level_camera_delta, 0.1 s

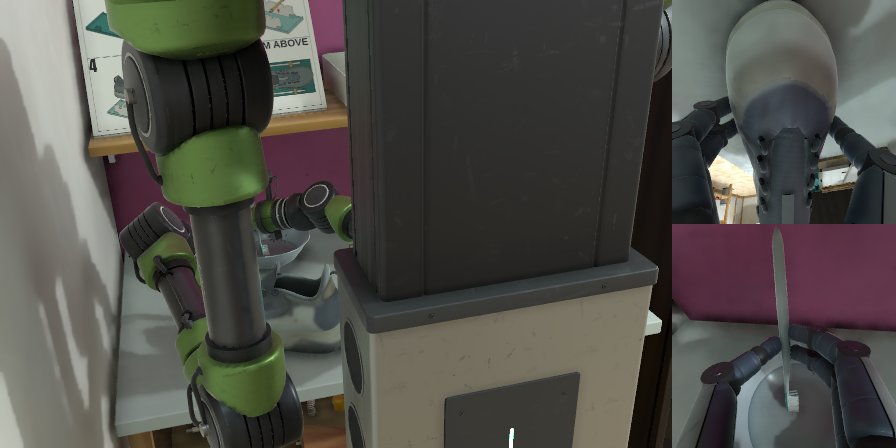R -196 604 1356, -39 35 85, 91 -1 42, 4, tips 0 -10 145, 12 12 146, -12 11 146. L -203 648 1042, 36 93 10, 8 -14 99, 82, tips 0 49 145, 12 -53 146, -12 -48 146. Base. Camera 1458, -2 42 91, 100 5 0

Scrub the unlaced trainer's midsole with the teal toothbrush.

R500502499500500500496t500519490i500484492m500485493 L500500500500500500485t500474497i500518499m500521498
